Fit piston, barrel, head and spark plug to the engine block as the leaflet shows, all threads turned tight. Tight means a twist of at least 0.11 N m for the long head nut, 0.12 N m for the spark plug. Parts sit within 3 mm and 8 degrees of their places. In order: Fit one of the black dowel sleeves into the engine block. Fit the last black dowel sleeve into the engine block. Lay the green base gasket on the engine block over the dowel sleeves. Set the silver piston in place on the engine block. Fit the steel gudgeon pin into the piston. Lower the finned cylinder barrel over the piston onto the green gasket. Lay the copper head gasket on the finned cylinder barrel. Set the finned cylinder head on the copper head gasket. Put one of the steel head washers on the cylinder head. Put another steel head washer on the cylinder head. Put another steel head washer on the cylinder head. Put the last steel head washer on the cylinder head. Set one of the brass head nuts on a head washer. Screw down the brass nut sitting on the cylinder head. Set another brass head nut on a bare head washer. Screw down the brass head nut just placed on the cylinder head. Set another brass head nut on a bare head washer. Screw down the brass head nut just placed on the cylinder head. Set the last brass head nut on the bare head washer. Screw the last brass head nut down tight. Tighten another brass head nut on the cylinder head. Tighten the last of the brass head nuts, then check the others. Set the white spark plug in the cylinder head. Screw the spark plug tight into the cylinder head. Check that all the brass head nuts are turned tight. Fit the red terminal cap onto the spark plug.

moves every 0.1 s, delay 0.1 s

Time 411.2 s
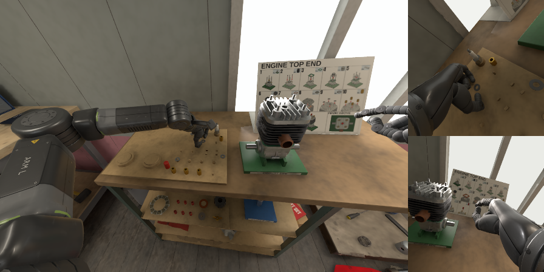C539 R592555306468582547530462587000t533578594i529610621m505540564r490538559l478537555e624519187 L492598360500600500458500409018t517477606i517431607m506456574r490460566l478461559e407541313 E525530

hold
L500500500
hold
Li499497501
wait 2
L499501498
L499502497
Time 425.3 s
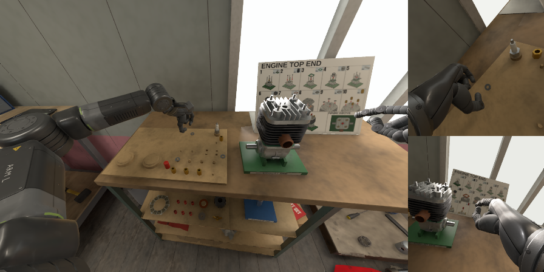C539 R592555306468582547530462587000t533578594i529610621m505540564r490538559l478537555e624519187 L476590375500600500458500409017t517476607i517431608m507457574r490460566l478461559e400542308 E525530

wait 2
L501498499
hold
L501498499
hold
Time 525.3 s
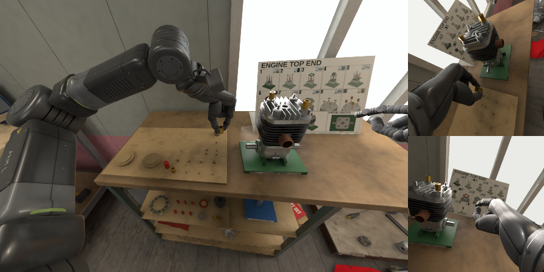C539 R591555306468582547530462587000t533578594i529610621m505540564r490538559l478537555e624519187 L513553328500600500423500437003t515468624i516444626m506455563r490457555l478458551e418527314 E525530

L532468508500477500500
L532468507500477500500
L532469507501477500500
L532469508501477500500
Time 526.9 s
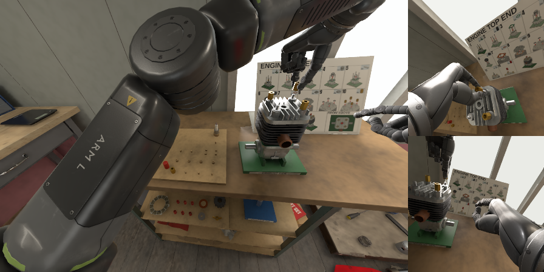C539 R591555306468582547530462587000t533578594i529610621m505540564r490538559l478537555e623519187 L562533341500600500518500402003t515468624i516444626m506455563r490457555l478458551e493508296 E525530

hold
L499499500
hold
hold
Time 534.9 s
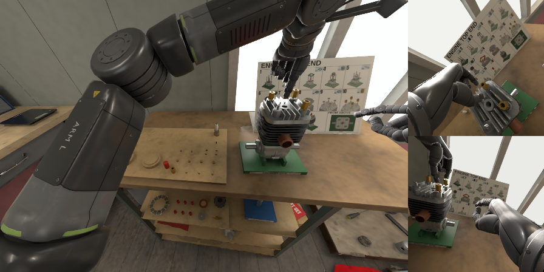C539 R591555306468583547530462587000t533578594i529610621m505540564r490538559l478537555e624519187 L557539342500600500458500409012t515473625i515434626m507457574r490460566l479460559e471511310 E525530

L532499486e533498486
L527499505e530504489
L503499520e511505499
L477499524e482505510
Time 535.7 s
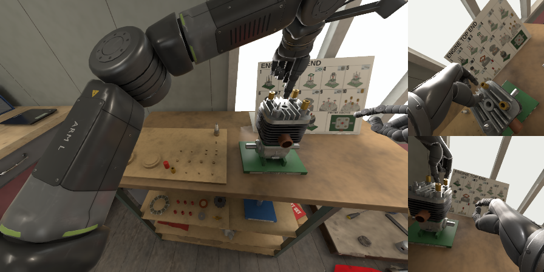C539 R591555306468583547530462587000t533578594i529610621m505540564r490538559l478537555e624519187 L557539342500600500458500409012t515472625i515434626m507457574r490460566l479460559e471511310 E525530

L532499487
L527500506t501500500
L504499520
L477498523
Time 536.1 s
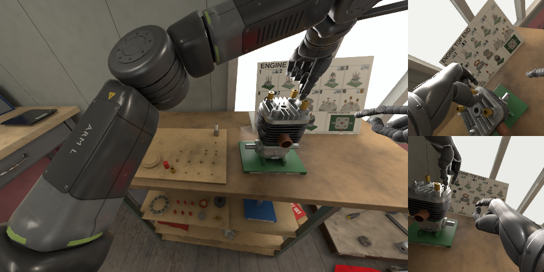C539 R591555306468582547530462587000t533578594i529610621m505540564r490538559l478537555e623519187 L567539340499600500458500409011t515472624i515434626m507457574r490460566l479460559e479511307 E525530

L465498512e468497512
L469499494t495499500
L492499480t494496499
L519499475t498499500
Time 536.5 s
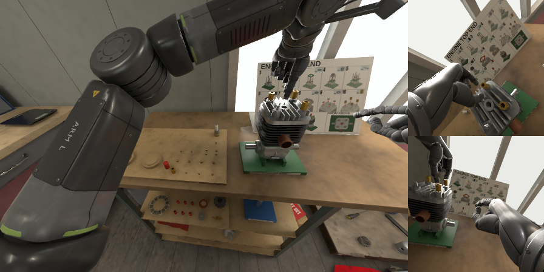C539 R591555306468582547530462587000t533578594i529610621m505540564r490538559l478537555e624519187 L557539342500600500458500409012t516472625i515434626m507457574r490460566l479460559e471511310 E525530

L532499487
L527499505t501500500
L505499519
L477499523
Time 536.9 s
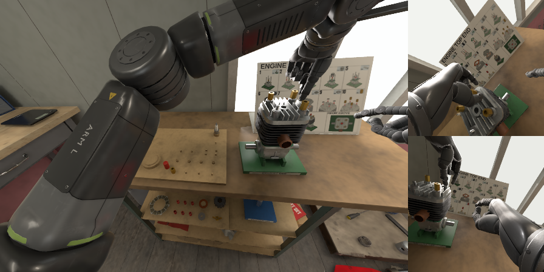C539 R591556306468582547530462587000t533578594i529610621m505540564r490538559l478537555e623519187 L567539341499600500458500409012t515472624i515434626m507457574r490460566l479460559e480512307 E525530

L465499513e468498512
L469499494
L492499480t495496499
L519498475t499499500
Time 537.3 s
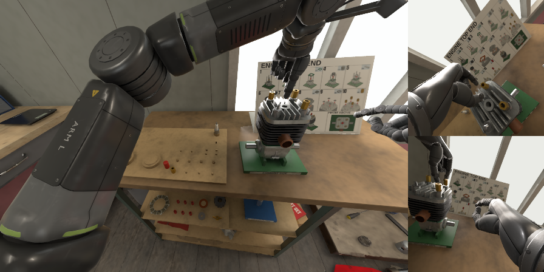C539 R591555306468583547530462588000t533578594i529610621m505540564r490538559l478537555e624519187 L557539342500600500458500409012t515473625i515434626m507457574r490460566l479460559e471511309 E525530

L532499487
L527499505
L504499519
L477499524e483502509
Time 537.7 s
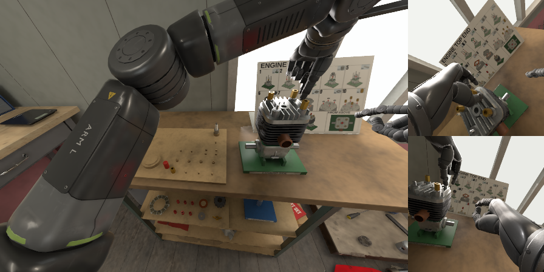C539 R591555306468582547530462587000t533578594i529610621m505540564r490538559l478537555e623519187 L567539340499600500458500409012t515472625i515434626m507457574r490460566l479460559e479511306 E525530

L468499518e473500512
L477499510e481500507
L491499504t495494499e496500502
Lt499498500
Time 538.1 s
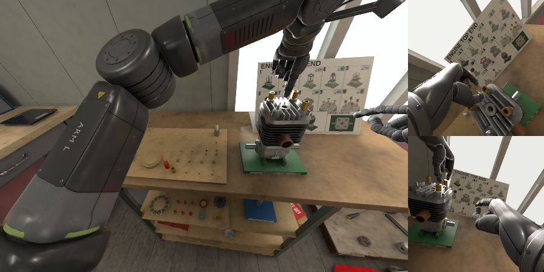C539 R591555306468582547530462587000t533578594i529610621m505540564r490538559l478537555e624519187 L559539346500600500458500409013t515473625i515434626m507457574r490460566l479460559e473512310 E525530

hold
hold
hold
hold
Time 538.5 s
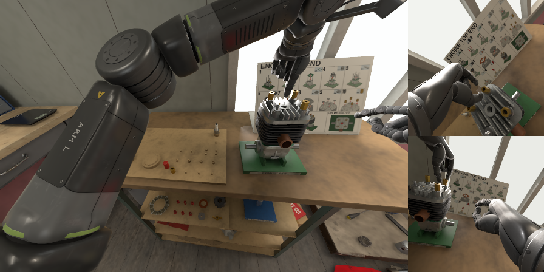C539 R591555306468582547530462587000t533578594i529610621m505540564r490538559l478537555e624519187 L559539345500600500458500409011t515472625i515434626m507457574r490460566l479460559e473511309 E525530

L497498500
hold
hold
hold
L493499488
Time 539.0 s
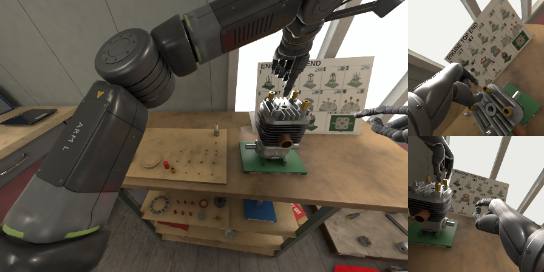C539 R591555306468582547530462587000t533578594i529610621m505540564r490538559l478537555e624519187 L559539346500600500458500409011t515472625i515434626m507457574r490460566l479460559e473511310 E525530

L492499478
L506498474
L525499480
L530500497
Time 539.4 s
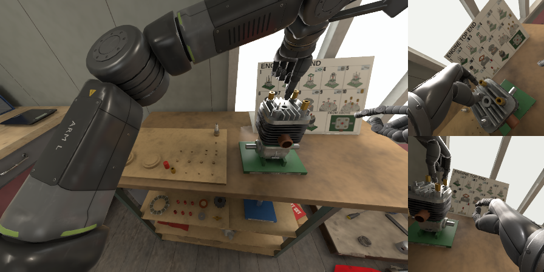C539 R591555306468582547530462587000t533578594i529610621m505540564r490538559l478537555e624519187 L560538338500600501459501409012t515472625i514432626m507457574r490460566l479460559e475510308 E525530

L520500512i501505499
L491499523e496502503
L469499519
L465498502
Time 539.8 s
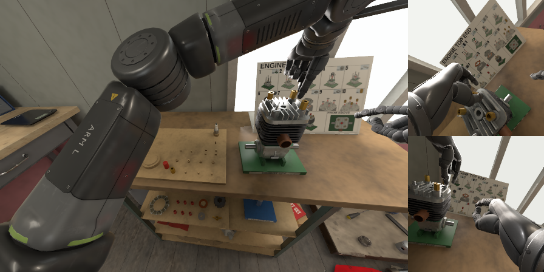C539 R591555306468582547530462587000t533578594i529610621m505540564r490538559l478537555e623519187 L565539342499600500458500409011t515472625i515434625m507457574r490460566l479460559e478511307 E525530

L477498487t495496498
L507499476t499499499
L528499479
L531500496
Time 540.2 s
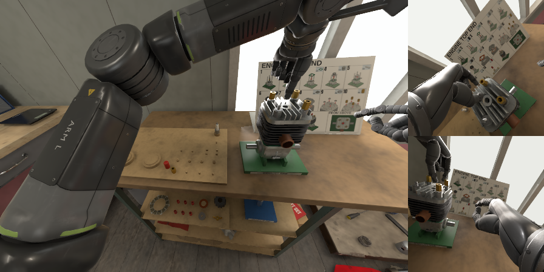C539 R591555306468583547530462588000t533578594i529610621m505540564r490538559l478537555e625519187 L559538339500600501458501409011t515472624i515434625m507457574r490460566l479460559e472510309 E525530

L519500512
L491499523e498502503
L469498520
L466498503
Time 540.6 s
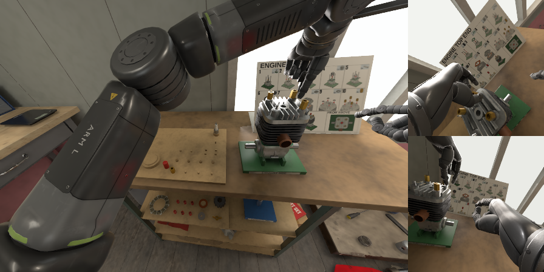C539 R591555306468582547530462587000t533578594i529610621m505540564r490538559l478537555e623519187 L565539342499600500458500409012t515472624i515434625m507457574r490460566l479460559e478511307 E525530

L478499487
L506499476
L528498479
L531499496
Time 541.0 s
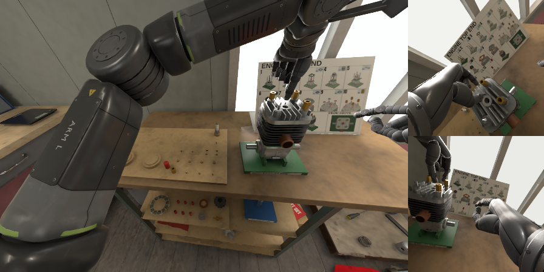C539 R591555306468583547530462588000t533578594i529610621m505540564r490538559l478537555e624519187 L559539339500600501458501409012t515473624i515434625m507457574r490460566l479460559e471510309 E525530

L519500512
L490499523e496503504
L469499520e474499511
L466498502
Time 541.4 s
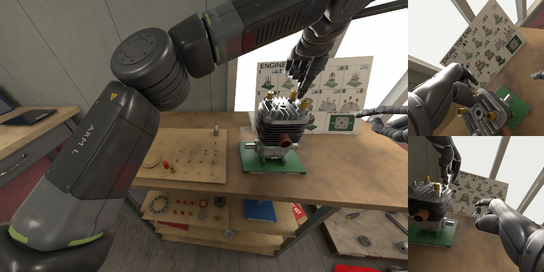C539 R591555306468582547530462587000t533578594i529610621m505540564r490538559l478537555e623519187 L565539342499600500458500409012t515473624i515434625m507457574r490460566l479460559e478512307 E525530

L478499487
L507498476
L528499479
L531500496
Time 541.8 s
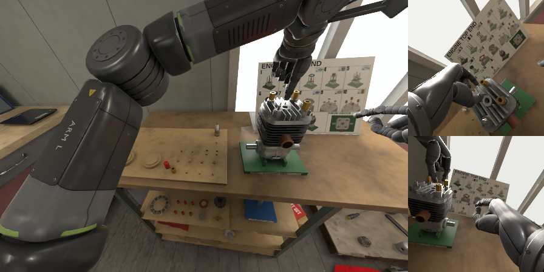C539 R592555306468583547530462587000t533578594i529610621m505540564r490538559l478537555e625519187 L560539338500600501458501409013t515473624i515433626m507457574r490460566l479460559e475510308 E525530

L518500512
L490498523
L469498519e474499511
L466499502e468495510
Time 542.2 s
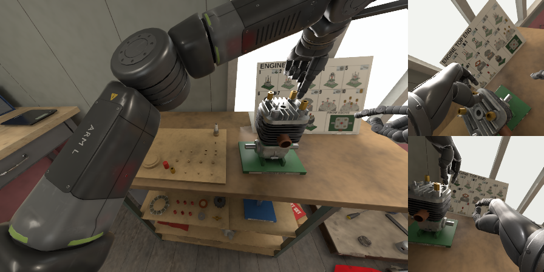C539 R591555306468582547530462587000t533578594i529610621m505540564r490538559l478537555e623519187 L564539343500600500458500409014t518474625i515434625m507457574r490460566l479460559e475512309 E525530

L478499487
L507499476
L528498479
L530499496
